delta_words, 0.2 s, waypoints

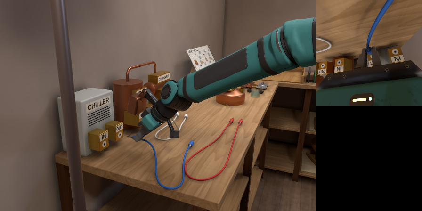R -71 391 898, -57 75 32, -49 0 -87, 14. Camera 443, 0 29 96, 100 1 0

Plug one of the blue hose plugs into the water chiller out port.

R left 9 down 1 away 5 ccw 1 tipright 1 close 14
